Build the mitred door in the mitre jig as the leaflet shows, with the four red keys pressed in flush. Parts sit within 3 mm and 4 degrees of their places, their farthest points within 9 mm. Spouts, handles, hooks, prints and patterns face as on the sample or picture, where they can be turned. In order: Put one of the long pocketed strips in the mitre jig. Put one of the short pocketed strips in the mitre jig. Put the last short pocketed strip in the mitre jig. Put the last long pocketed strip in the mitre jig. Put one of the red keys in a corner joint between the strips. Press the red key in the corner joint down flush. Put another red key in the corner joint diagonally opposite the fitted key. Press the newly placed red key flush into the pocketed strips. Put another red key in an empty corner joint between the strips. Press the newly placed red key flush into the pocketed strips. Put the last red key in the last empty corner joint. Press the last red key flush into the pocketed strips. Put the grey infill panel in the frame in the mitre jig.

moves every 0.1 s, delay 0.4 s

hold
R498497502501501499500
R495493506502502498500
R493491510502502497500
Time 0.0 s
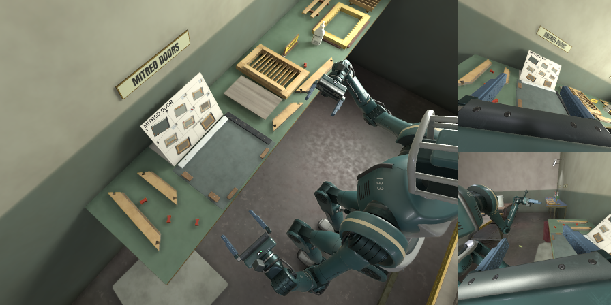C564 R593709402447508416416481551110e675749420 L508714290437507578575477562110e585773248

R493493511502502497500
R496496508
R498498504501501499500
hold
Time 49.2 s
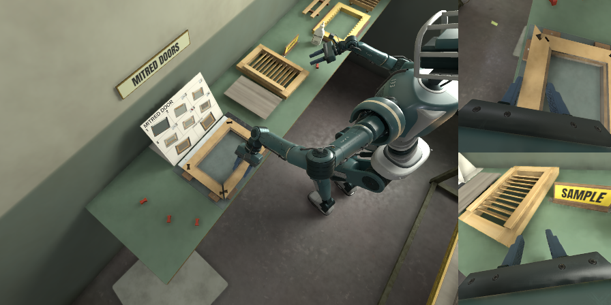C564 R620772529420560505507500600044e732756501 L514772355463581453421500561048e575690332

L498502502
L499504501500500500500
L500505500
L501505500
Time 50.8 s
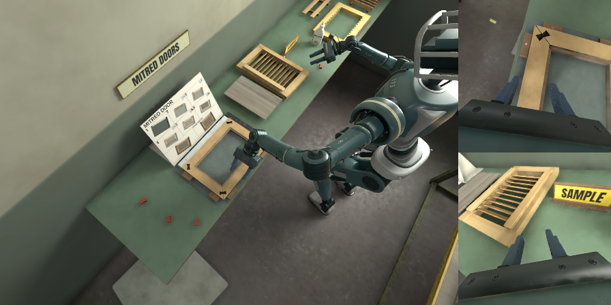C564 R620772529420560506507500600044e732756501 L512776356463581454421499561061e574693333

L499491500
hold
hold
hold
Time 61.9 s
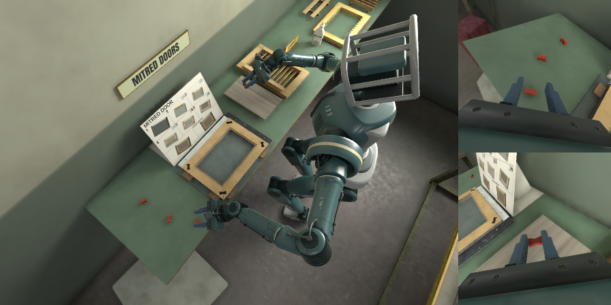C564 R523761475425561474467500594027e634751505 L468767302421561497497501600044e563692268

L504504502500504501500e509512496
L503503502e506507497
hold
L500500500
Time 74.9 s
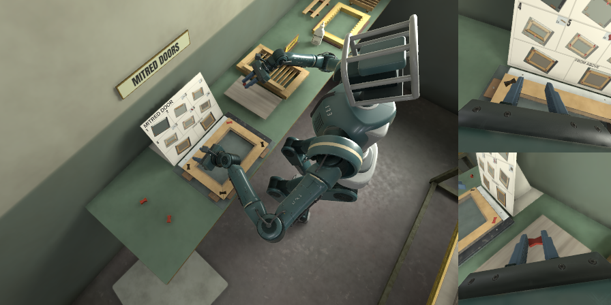C564 R523761475425561474467500594027e634751505 L462763369428559537546501589044e539718285

L484508443500489500500
L486508443500490500500
L487508443500490500500
L487508444500490501500
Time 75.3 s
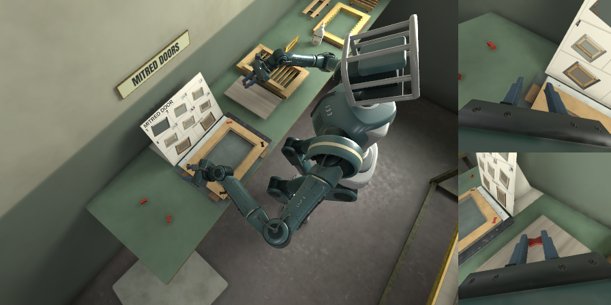C564 R523761475425561474467500594027e634751504 L452765345421558519524501597044e544716280

L488507448500490501500
L491505458500492500500
L494504471500495500500
L497502485500497500500
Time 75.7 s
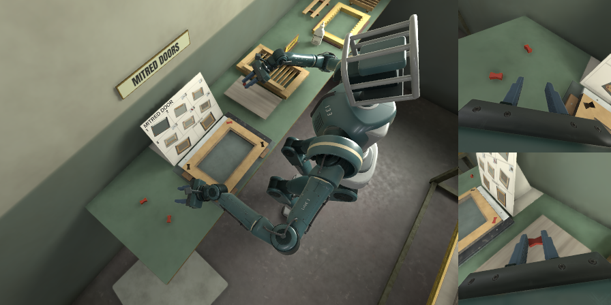C564 R523761475425561474467500594027e634751504 L446768321419558507509501600044e548713276

L499501494
hold
hold
hold
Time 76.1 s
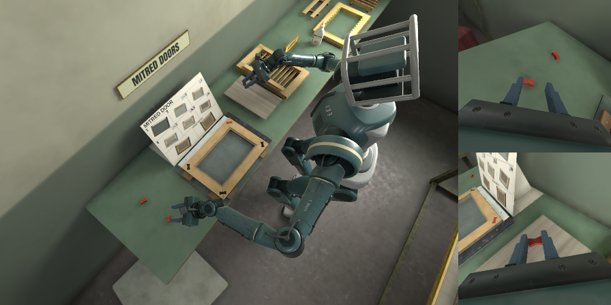C564 R523761475425561474467500594027e634751504 L443770305418557499500501600044e550712275

hold
L500500501
hold
L500500501
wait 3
L493505499
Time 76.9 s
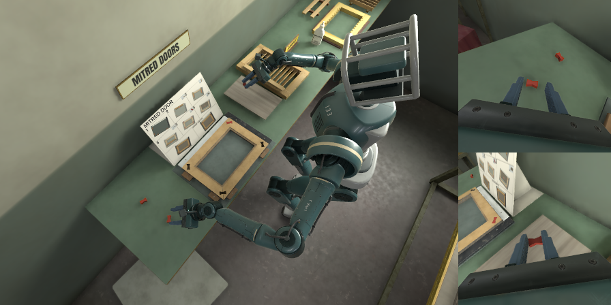C564 R523761475425561474467500594027e634751504 L443770305418558499499501600044e550712275

L486509499499500500500
L485512499
L487513499e490508509
L492513499e492505507
L497511500
L500507500
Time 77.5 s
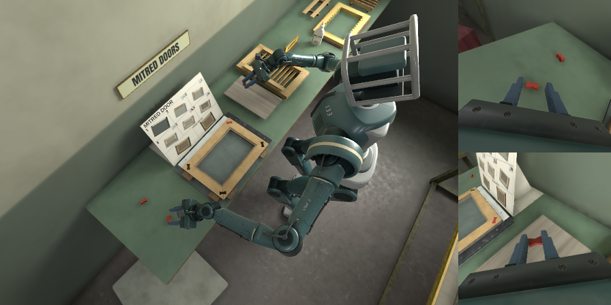C564 R523761475425561474467500594027e634751504 L439772304418558498499501600044e547715277

hold
hold
L501500500500500500460
L501500500500500500460
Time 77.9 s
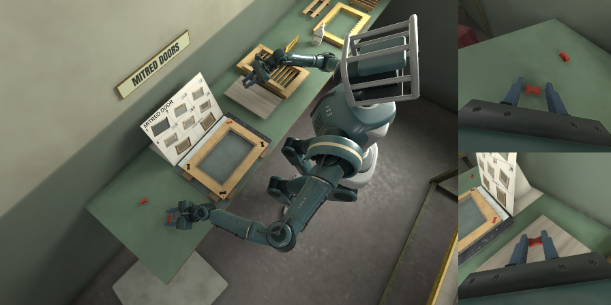C564 R523761475425561474467500594027e634751504 L436777304418558498499501600044e545717279

L500500499500500500461
hold
hold
hold
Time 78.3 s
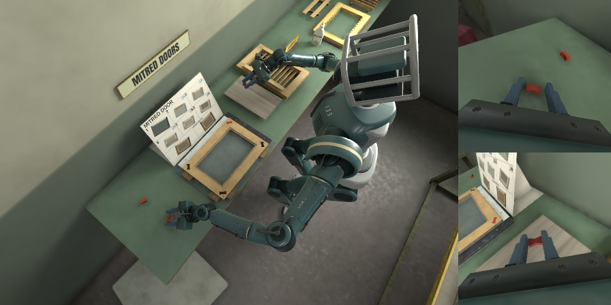C564 R523761475425561474467500594027e634751504 L436778304418557498499502600035e545717279

L500498501
L500488501
L499477500
L500473499
L500476500
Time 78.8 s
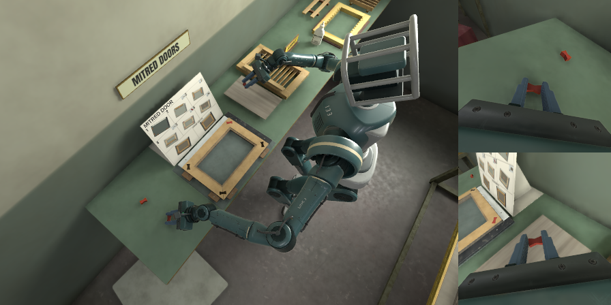C564 R523761475425561474467500594027e634751504 L436778304418558498499501600027e545717279

L500485500
hold
hold
hold
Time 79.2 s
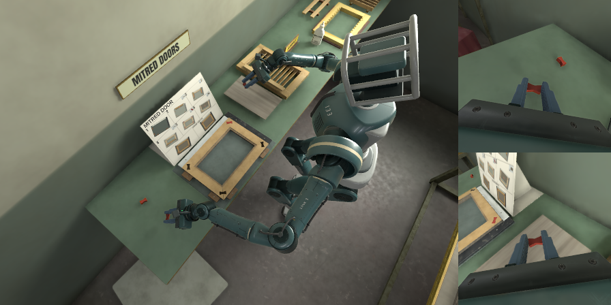C564 R523761475425561474467500594027e634751504 L436769304418558498499501600027e546713277

L508500511500503500500
L517499524500506500500
L527497536500508500500
L533496542500510500500
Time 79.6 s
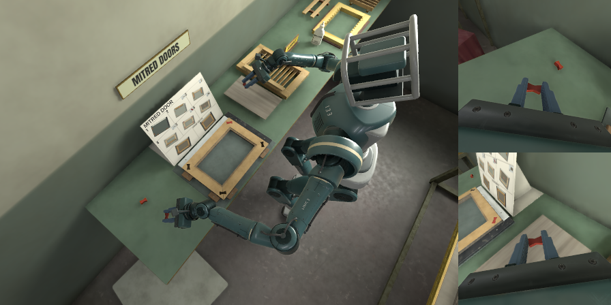C564 R523761475425561474467500594027e634751504 L436766304418558498499501600027e547713277

L536496547500512500500
L536496547500512500500
L536497548500512500500
L536497548501512500500
